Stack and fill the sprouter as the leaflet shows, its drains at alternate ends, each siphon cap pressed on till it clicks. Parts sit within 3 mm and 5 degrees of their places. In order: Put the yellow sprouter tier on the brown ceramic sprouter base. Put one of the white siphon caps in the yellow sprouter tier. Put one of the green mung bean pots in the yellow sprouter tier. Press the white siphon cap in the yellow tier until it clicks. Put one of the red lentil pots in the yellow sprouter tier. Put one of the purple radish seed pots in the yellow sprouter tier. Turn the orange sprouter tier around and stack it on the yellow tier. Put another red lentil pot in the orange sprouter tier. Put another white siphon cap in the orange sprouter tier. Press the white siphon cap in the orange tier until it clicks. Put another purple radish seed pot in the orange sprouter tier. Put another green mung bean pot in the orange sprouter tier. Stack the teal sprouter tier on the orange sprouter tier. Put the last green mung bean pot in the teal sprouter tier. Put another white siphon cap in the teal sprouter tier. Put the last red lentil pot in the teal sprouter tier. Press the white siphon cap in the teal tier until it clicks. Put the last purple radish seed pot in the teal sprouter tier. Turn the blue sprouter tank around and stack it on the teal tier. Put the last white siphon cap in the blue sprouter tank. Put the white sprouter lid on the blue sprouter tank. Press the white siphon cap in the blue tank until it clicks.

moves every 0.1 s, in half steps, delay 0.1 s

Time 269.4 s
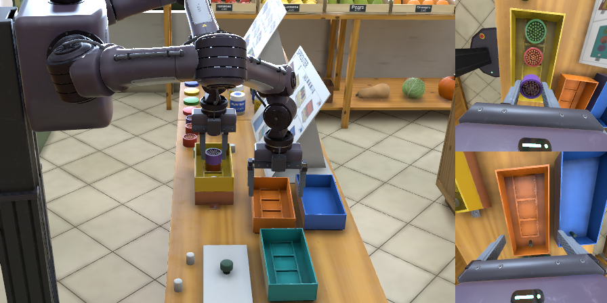C527 R531692573500600500600500500110e495588517 L492683605500600500600500504042e472585670

R497498505 L498500507
hold
hold
hold
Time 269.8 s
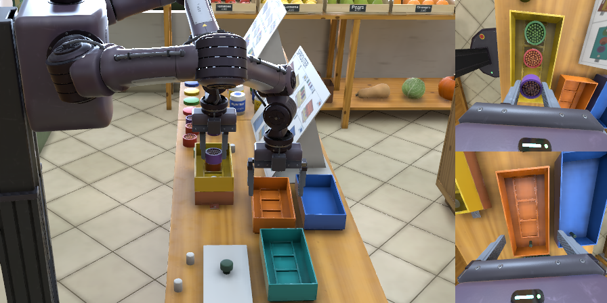C527 R531692573500600500600500500110e495588517 L492683605500600500600500504042e472585670

R494500516 L498516501
R492500531 L498534499
R492498533 L498546501
R493498527e505496528 L496550501
